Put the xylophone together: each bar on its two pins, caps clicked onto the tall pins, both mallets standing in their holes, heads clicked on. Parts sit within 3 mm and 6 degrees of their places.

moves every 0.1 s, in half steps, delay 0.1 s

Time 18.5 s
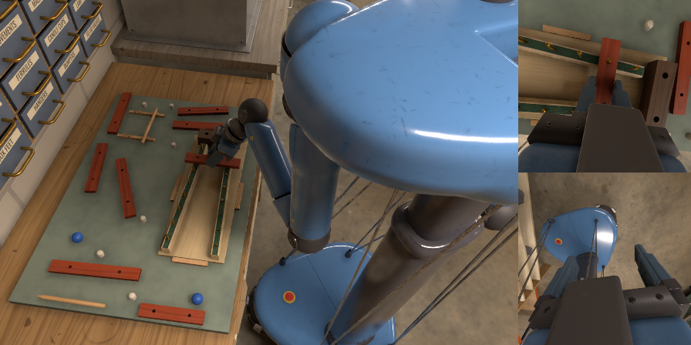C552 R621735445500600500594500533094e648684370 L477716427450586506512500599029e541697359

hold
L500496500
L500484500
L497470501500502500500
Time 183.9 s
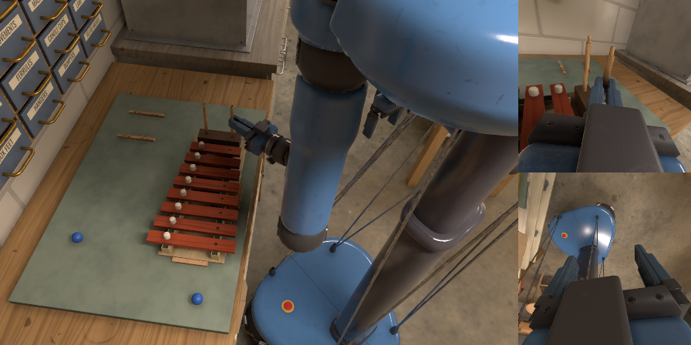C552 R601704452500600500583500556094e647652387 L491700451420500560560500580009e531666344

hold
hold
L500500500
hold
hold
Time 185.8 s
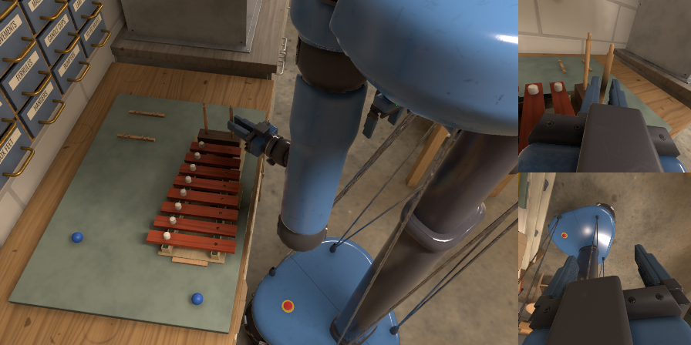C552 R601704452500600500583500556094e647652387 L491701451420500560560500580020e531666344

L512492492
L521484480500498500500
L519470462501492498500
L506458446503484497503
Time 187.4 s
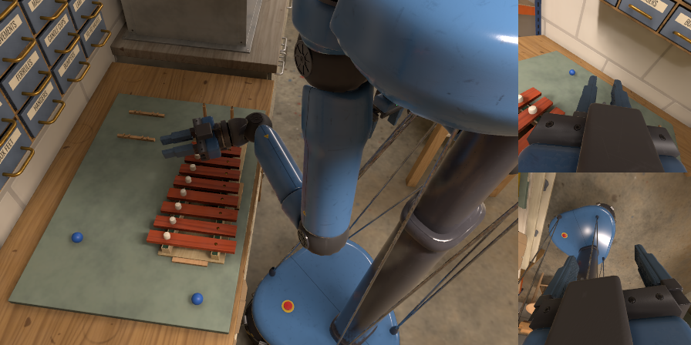C552 R601704452500600500583500556094e647652387 L451677399404514474472475593027e542665342

L469506387521446491500
L481516383521446489505
L490522382523444490500
L500526384524444492500
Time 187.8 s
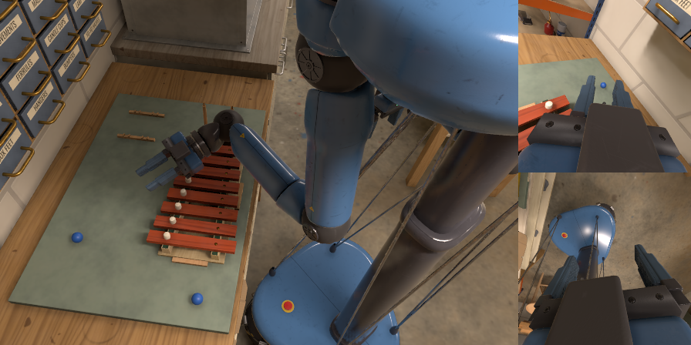C552 R601704452500600500583500556094e647652387 L444679374423528443436466569032e544666349

L510532392526444493500
L517538401527444491503
L526544411527446491500
L533546421528446494500
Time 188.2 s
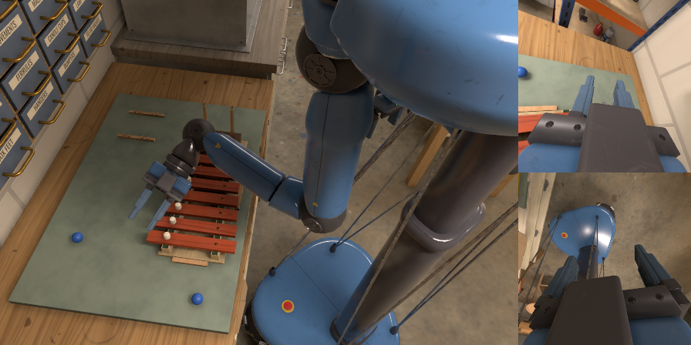C552 R601704452500600500583500556094e647652387 L447686352454545424413461530035e543667355

L540550430530446494500
L545552438530446494503
L546552447530448494500
L548552454532448495500
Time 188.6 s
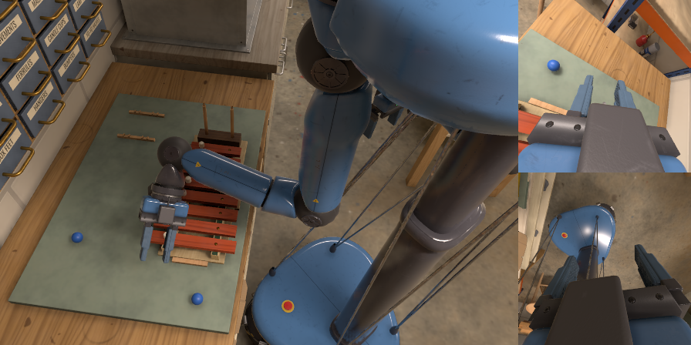C552 R601704452500600500583500556094e647652387 L456698337488564424408464484038e540668359

L549550463534446496500
L548550471534446496500
L547550479536446497500
L546550486537446499504
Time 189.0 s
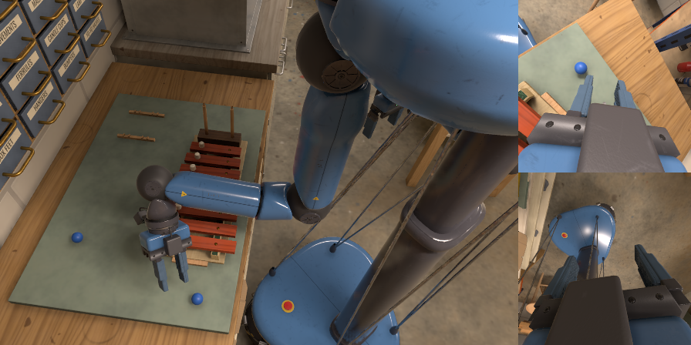C552 R601704452500600500583500556094e647652387 L468711329520583449426479436038e536668362

L544548491537444504500
L543546495536446506500
L531534497528458505500
L520522499518472505500
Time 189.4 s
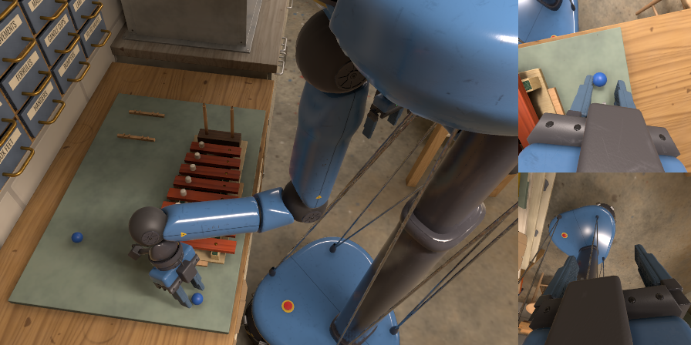C552 R601704452500600500583500556094e647652387 L476720327531593480454496411042e534668362

L509512499509486504500
L504506500
L500502500
hold
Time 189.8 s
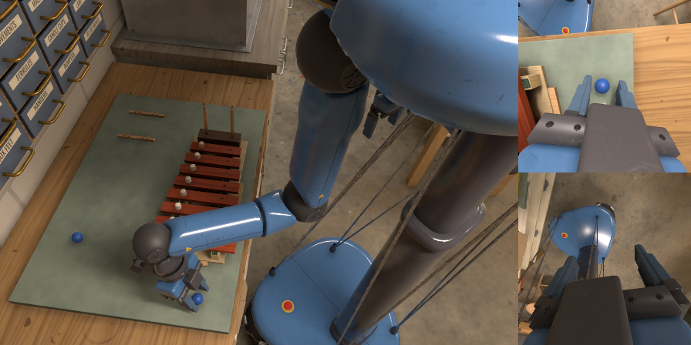C552 R601704452500600500583500556094e647652387 L478722327531594489463501407042e534668362

hold
L500500500
L500502500
L504508501498500499500
L506516502496498499500
L504518501
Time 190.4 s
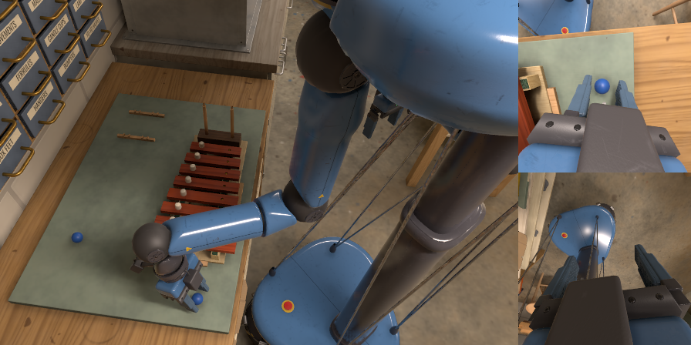C552 R601704452500600500583500556094e647652387 L478723327531594488462500407042e535668362

L500516500500500500460
L500510500500500500460
L500504500500500500460
hold
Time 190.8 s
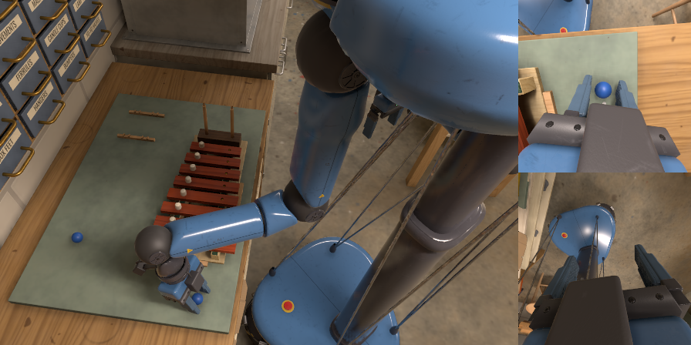C552 R601704452500600500583500556094e647652387 L479726327532594487463500407042e535668362

L500498500500500500473
hold
L499498502
L494490504502506501500
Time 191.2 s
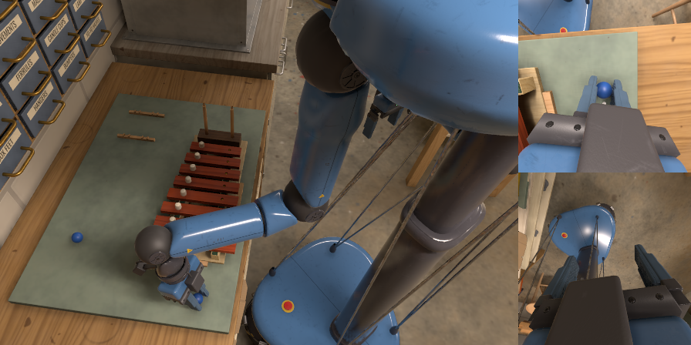C552 R601704452500600500583500556094e647652387 L479726327532594487463500407026e535668362

L484478509504514501500
L461472523507532503500
L436470537510554506500
L422470547513564505500
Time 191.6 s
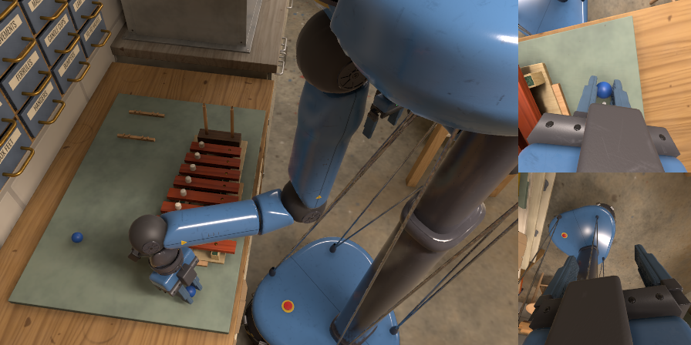C552 R602704452500600500583500556094e647652387 L470721332526595485441503419026e532668362

L420474551515568506500
L423476556516568504500
L429476561514568503500
L434474566514570503500
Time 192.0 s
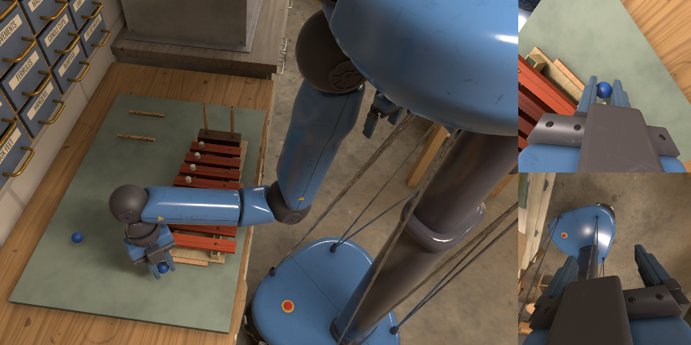C552 R601704452500600500583500556094e647652387 L455716343516597484411507454026e526668361

L440472573513570505500
L444472579511568504500
L451472582511568504500
L457472584509570504500
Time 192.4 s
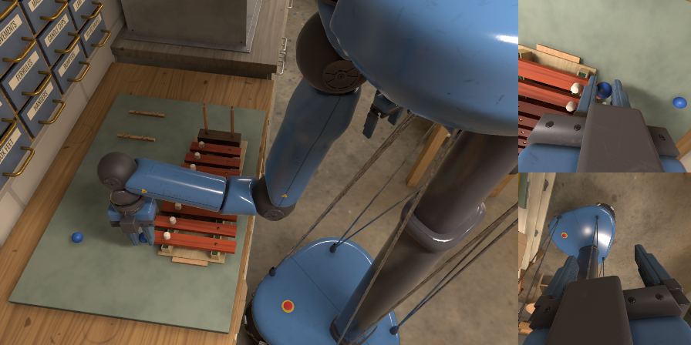C552 R601704452500600500583500556094e647652387 L442710360505599487400506506026e518667362

L464470587509570504500
L473470592509570504500
L481468593507570505500
L489468594507570505500
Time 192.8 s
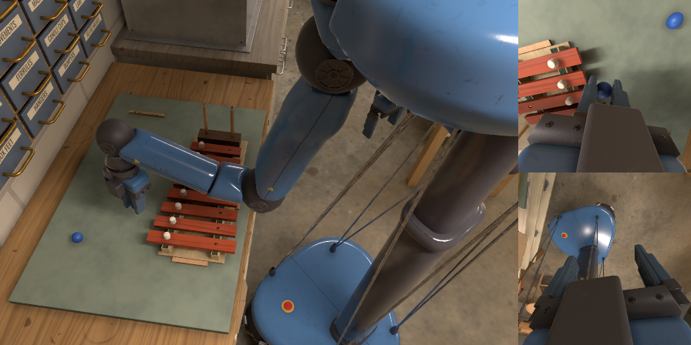C552 R601704452500600500583500556094e647652387 L435703379497600493418502557026e512665366

L495468597509570505500
L502468595506570507500
L509468593506570507500
L516468592506570507500
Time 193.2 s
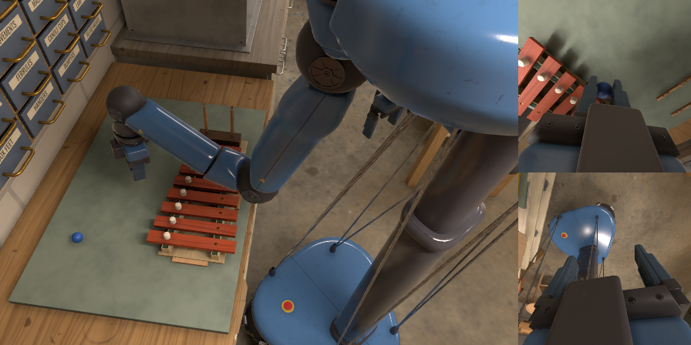C552 R601704452500600500583500556094e647652387 L434696401490600500459496591026e510664371

L525466591505570508500
L533466588505570508500
L540466586503570508500
L543466583505570510500
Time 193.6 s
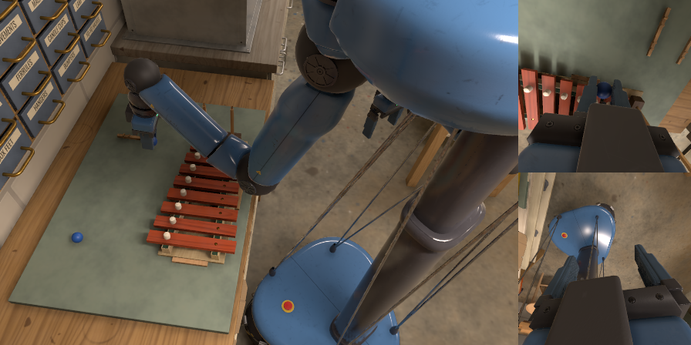C552 R601704452500600500583500556094e647652387 L440689420487599510512491599026e510664375

L548466581505570510500
L555464575505570510500
L559464570504568512500
L564464568506568513500
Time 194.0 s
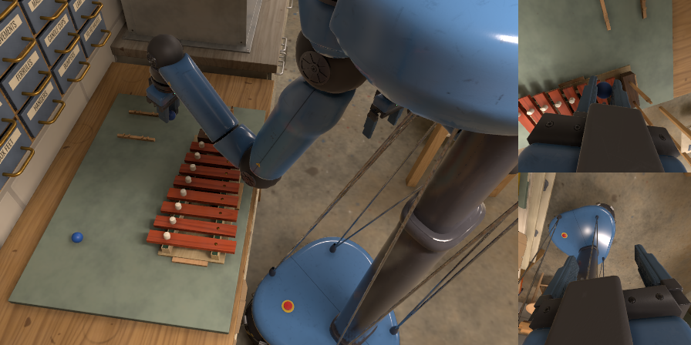C552 R601704452500600500583500556094e647652387 L452681438487597520562492578026e512663380

L567466565506568513500
L569474561506568513500
L565486555506562511500
L543506538506542507500
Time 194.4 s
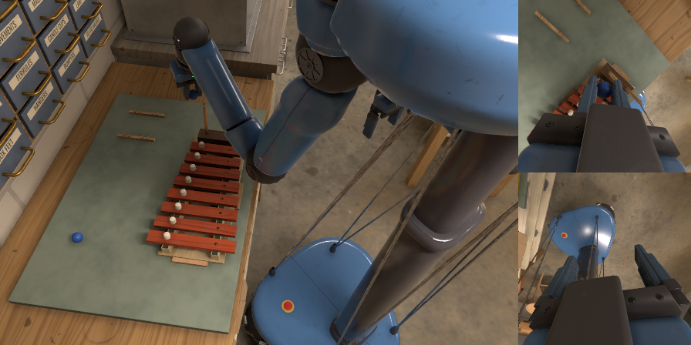C552 R601704452500600500583500556094e647652387 L466675452490595530593498537026e515663383

L523520519506522502500
L508516507502508501500
L500508500
hold
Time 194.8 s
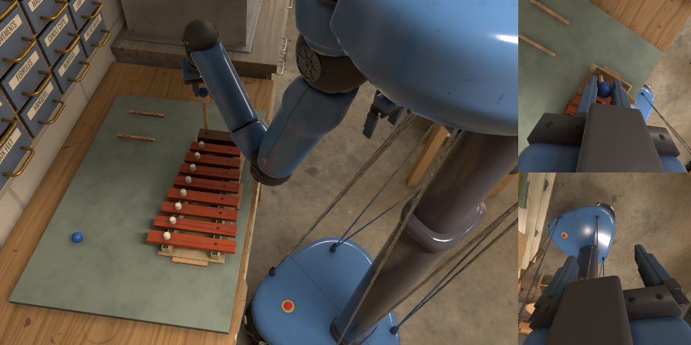C552 R601704452500600500583500556094e647652387 L471678456493594534597500522026e517664382

hold
hold
L501502498
L501506498
L501510498
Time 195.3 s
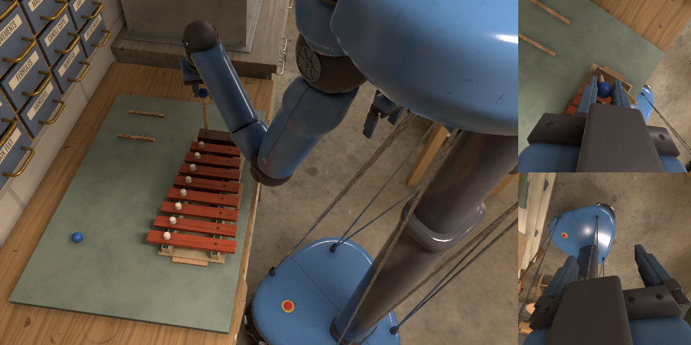C552 R601704452500600500583500556094e647652387 L471678456493594534597500523026e517664382

L500510500
L500510500
L501510498
L501510498
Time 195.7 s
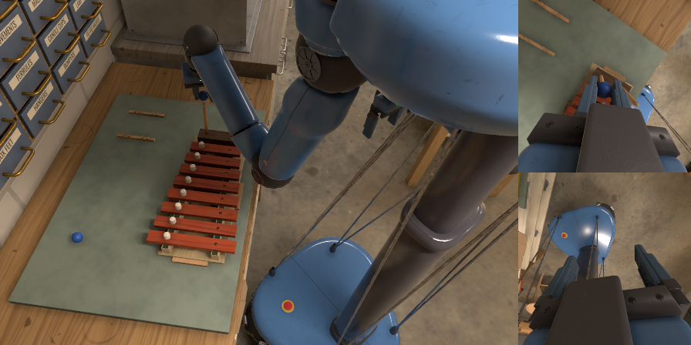C552 R601704452500600500583500556094e647652387 L471681455493594534597500523026e518665381

L501510498
L501512498
L500512500
L500510500
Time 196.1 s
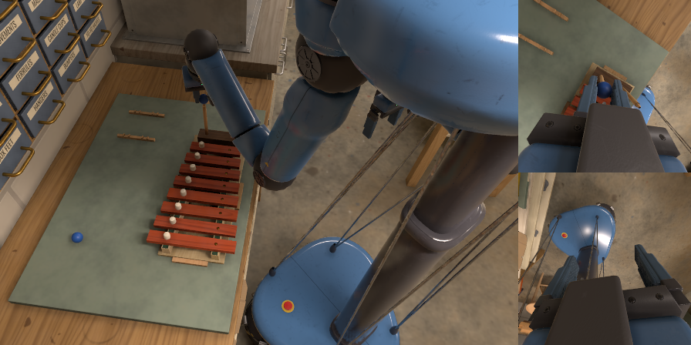C552 R601704452500600500583500556094e647652387 L471683455493594534597500523026e519665380

L502508501
L500510500
L500512500
L500514500
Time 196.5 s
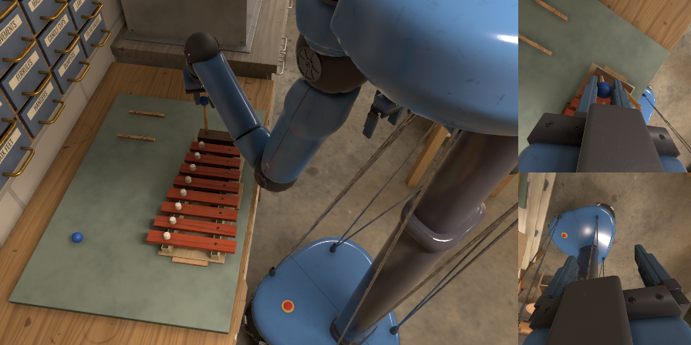C552 R602704452500600500583500556094e647652387 L471685455492594534597500523026e520665379

L500516500
L500520500
L500522500
L501526498
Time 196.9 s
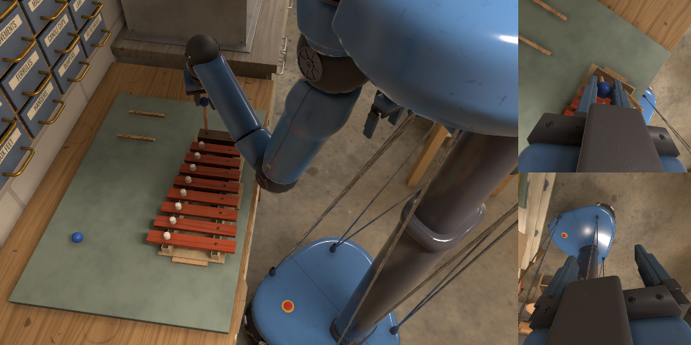C552 R602704452500600500583500556094e647652387 L471686455492594534597500523026e520665378

L498526499
L499524497
L501524498
hold
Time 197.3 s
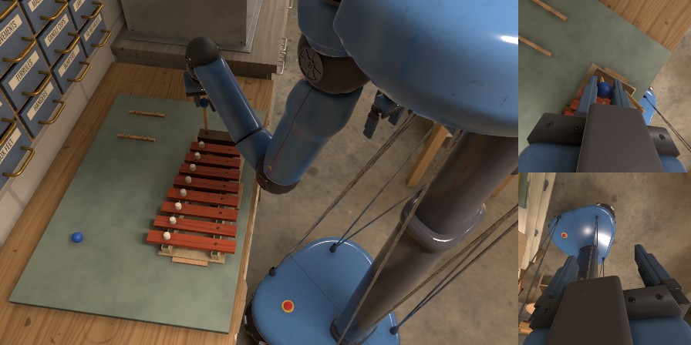C552 R602704452500600501583500556094e647652387 L471687455492593535597500522026e520665378

hold
L500512500498500499500
L500502500500500500510
L500500500
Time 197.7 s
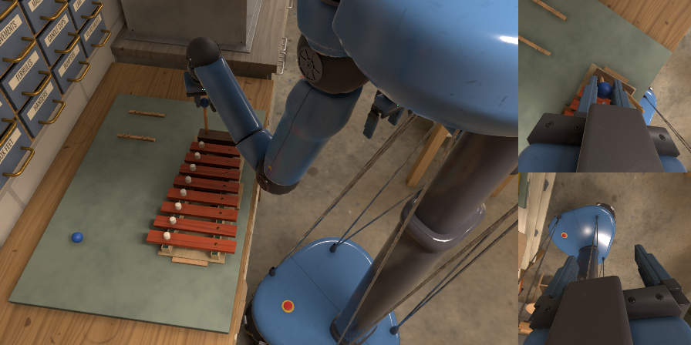C552 R602704452500600500583500556094e647652387 L472687455492593535597500522026e521666378

hold
hold
L502496501
L500482500
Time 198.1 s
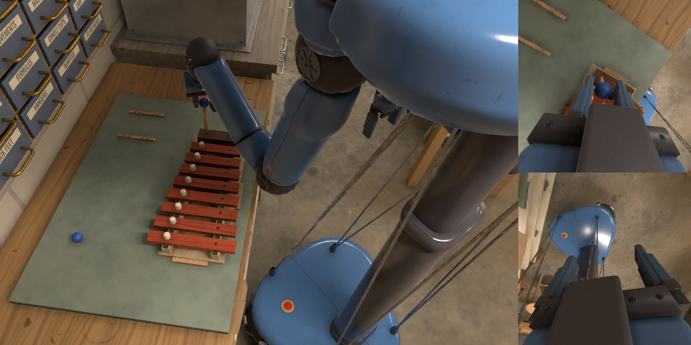C552 R601704452500600500583500556094e647652387 L471687455492593535597500523036e521666378

L498466499
L492442493500498500500
L484426481
L465444458500494500500
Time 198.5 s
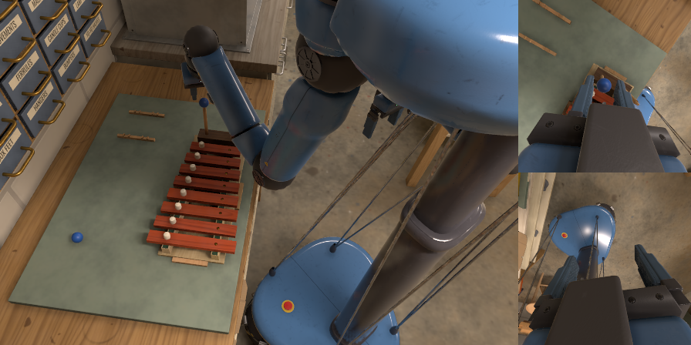C552 R601704452500600500583500556094e647652387 L470677454491593535597500523036e519665380

L445474436500490500500
L433504423500490500500
L430524421500490500503
L430538421498488499500
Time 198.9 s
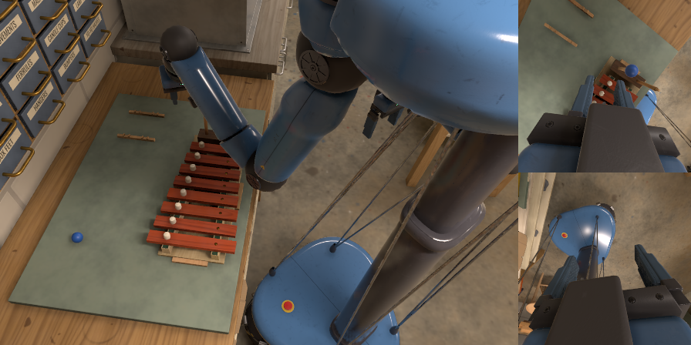C552 R601704452500600500583500556094e647652387 L458674440489593535596500530036e514664378

L433544423498488499500
L435546425500488500500
L435544425499488502500
L433546423497488501500
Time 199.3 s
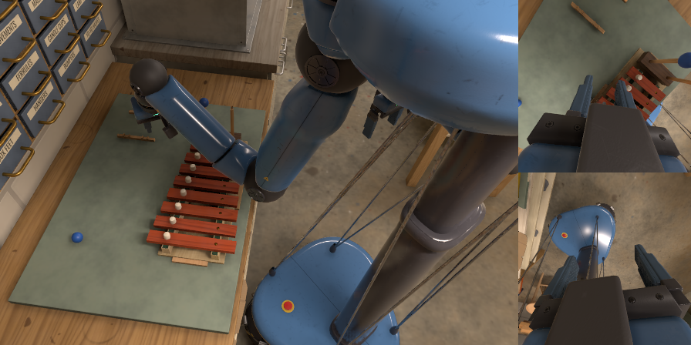C552 R601704452500600500583500556094e647652387 L443683423487593534592499538039e514665372

L433546423497490501500
L433546425499490502500
L433546425500488500500
L433544425498488499500
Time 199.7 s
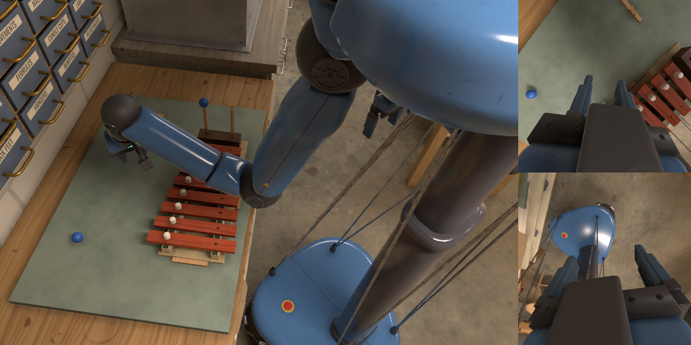C552 R601704452500600500583500556094e647652387 L428693406484593532589499545039e511665368

L433544425497488501503
L433544425497488501500
L433546425499488502500
L433546425499490502500
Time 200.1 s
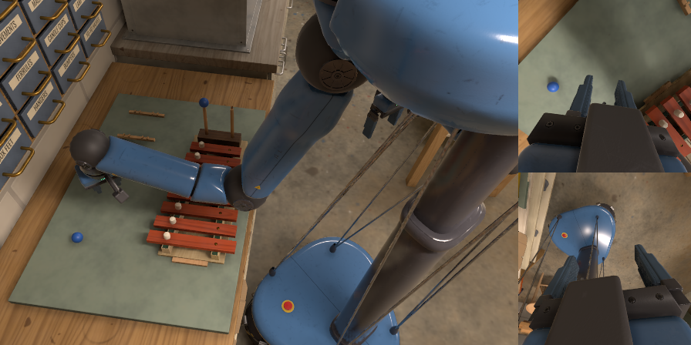C552 R601704452500600500583500556094e647652387 L414703390482594530585499553040e504663365

L435544425498490499500
L436542428498488499500
L440542434499490502500
L456536453499492502500
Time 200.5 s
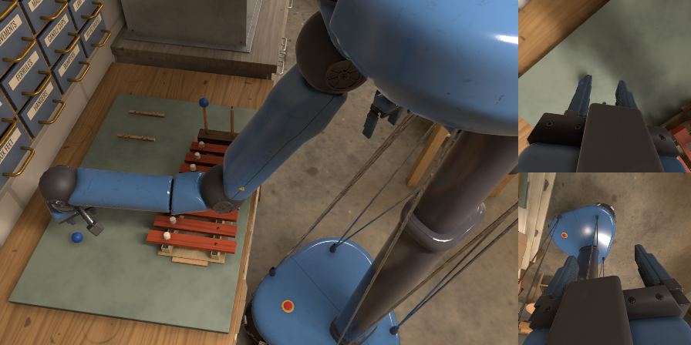C552 R601704452500600500583500556094e647652387 L399713373480594528580499560042e492658361

L476526474
L491516490
L498506499
hold
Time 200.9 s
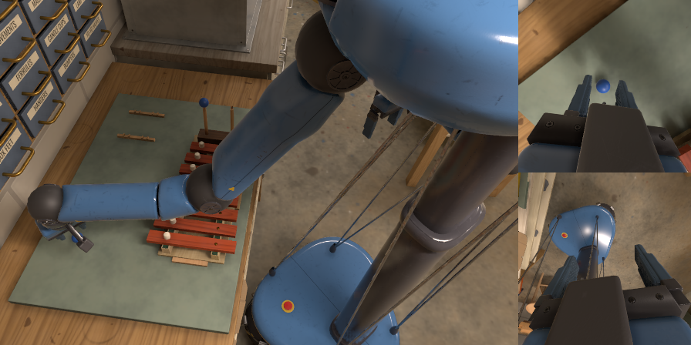C552 R601704452500600500583500556094e647652387 L395719368479594528579499562042e486655358

L500500500
hold
hold
L500508500
L502516501
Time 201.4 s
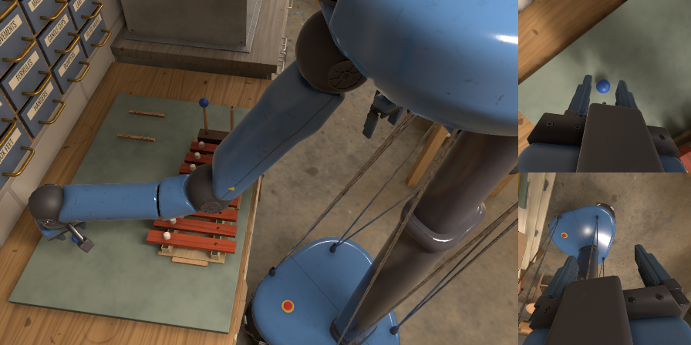C552 R601704452500600500583500556094e647652387 L395719368479594527579500562042e486655358

L502526501498500499500
L502530501
L500526500
L500516500
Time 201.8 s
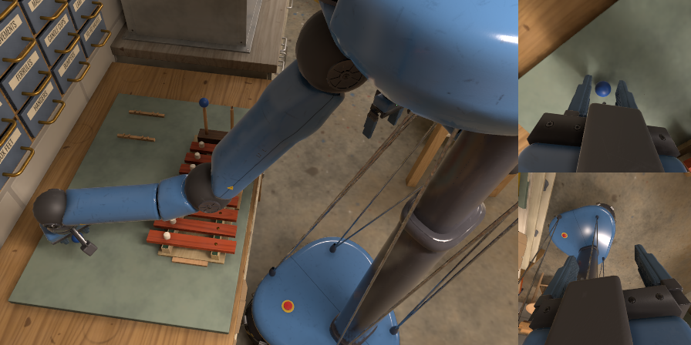C552 R601704452500600500583500556094e647652387 L395725368479594527579500562042e485654358

L500506500
L500502500
hold
L500498500500500500460
L500498500500500500460
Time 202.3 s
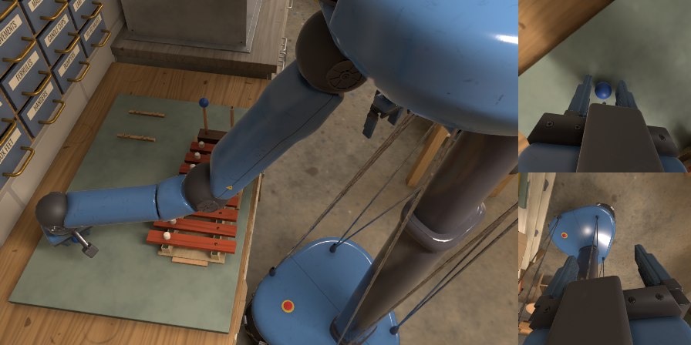C552 R601704452500600500583500556094e647652387 L395727368479594527579500562042e485654358

L500500500500500500460
hold
hold
L500498500500500500471
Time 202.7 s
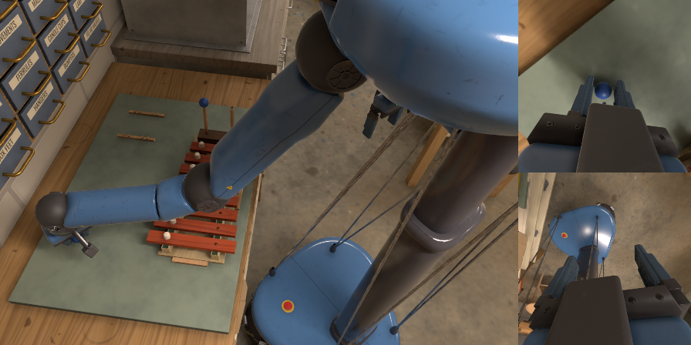C552 R601704452500600500583500556094e647652387 L395727368479594527579500562027e485654358

L500496500
L502484501
L509468505
L530454527
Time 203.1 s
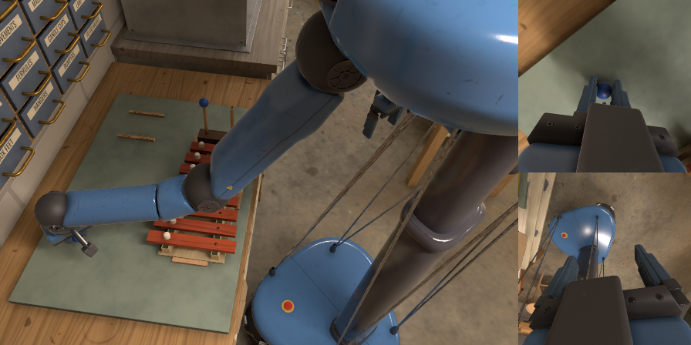C552 R601704452500600500583500556094e647652387 L395725368479594527579500562026e485654358

L554448549
L569452561
L577458568
L580464570
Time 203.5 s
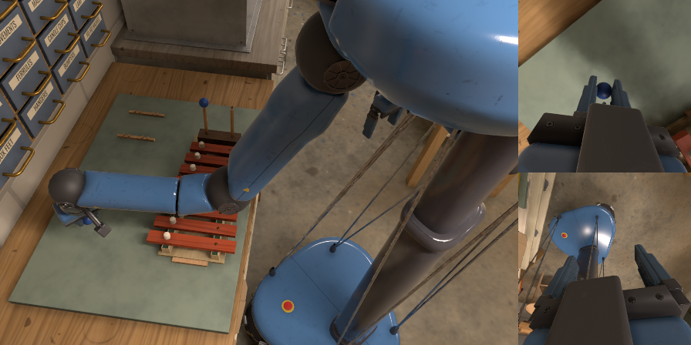C552 R601704452500600500583500556094e647652387 L405714377479594526579500562026e497661362

L578466569
L578466571
L578466571
L580466572
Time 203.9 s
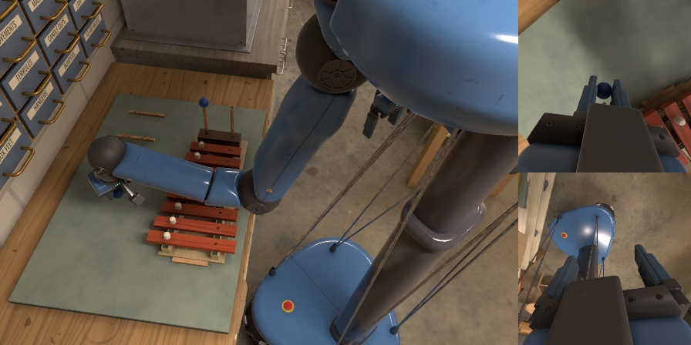C552 R601704452500600500583500556094e647652387 L422706392479594526579501562026e512665365

L580464572
L580464572
L578466571
L578466569
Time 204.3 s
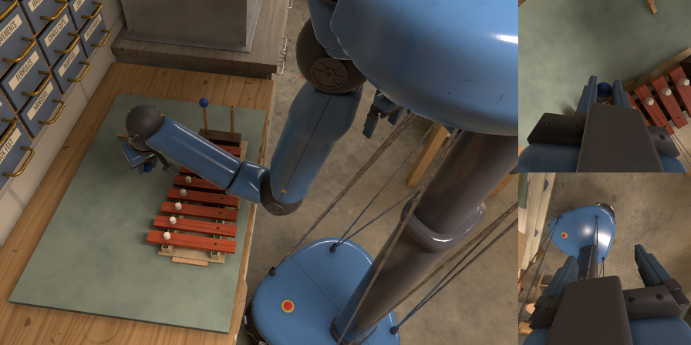C552 R601704452500600500583500556094e647652387 L439698408479594526579501562026e523667365

L578464569
L578464571
L578466571
L578466571
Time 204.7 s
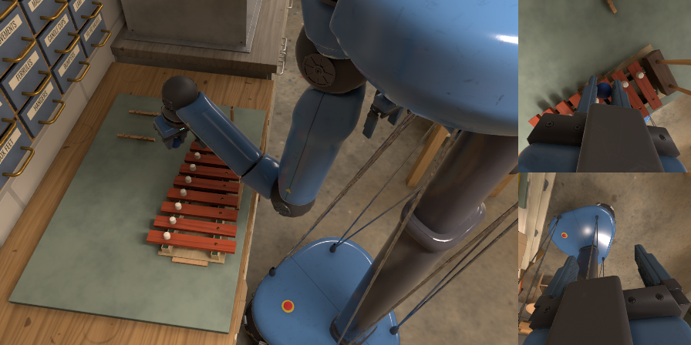C552 R601704452500600500583500556094e647652387 L457691423479594526579501562026e529668365

L578464571
L578464571
L578464571
L576466570
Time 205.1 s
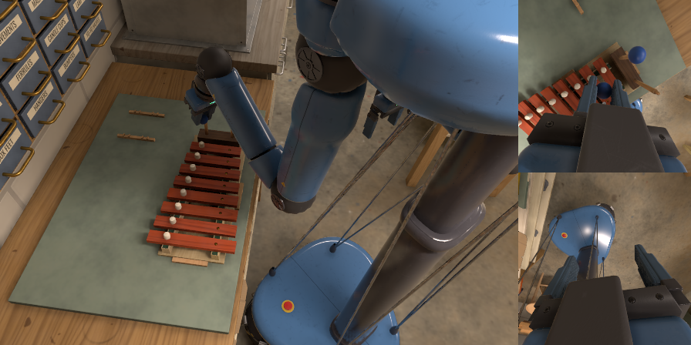C552 R601704452500600500583500556094e647652387 L474683438479594526579501562026e528668368

L569470565
L552484548
L532500527
L514504514
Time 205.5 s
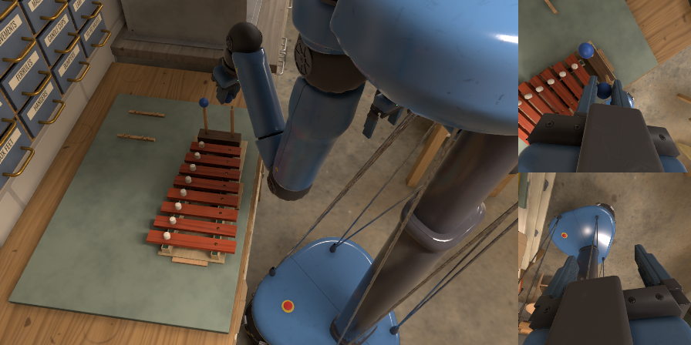C552 R601704452500600500583500556094e647652387 L488677451479594526579501562026e527667375

L503504503
hold
hold
hold
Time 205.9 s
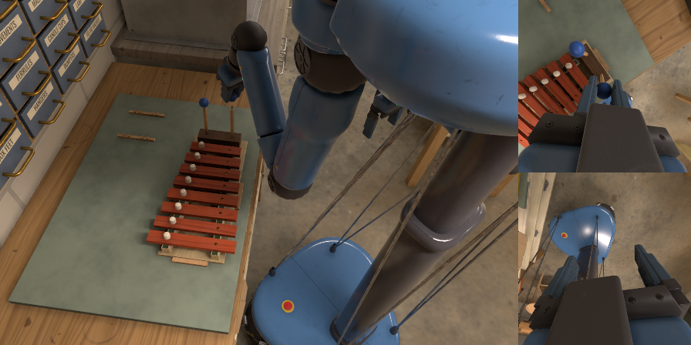C552 R601704452500600500583500556094e647652387 L490678452479594527579500562026e528667375

L500500500
L500504500
L500510500
L500510500
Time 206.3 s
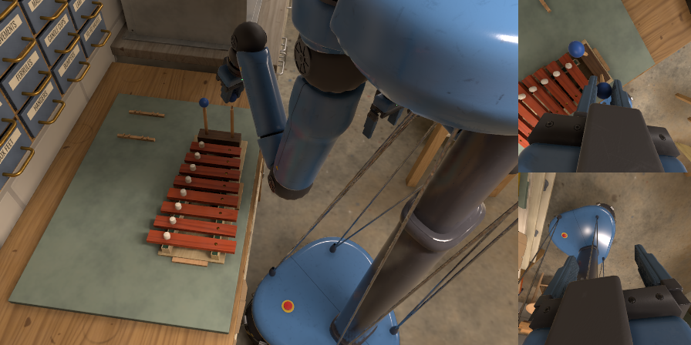C552 R601704452500600500583500556094e647652387 L490679453479594526579500562026e528667375

L500510500
L500510500
L500510500
L500510500
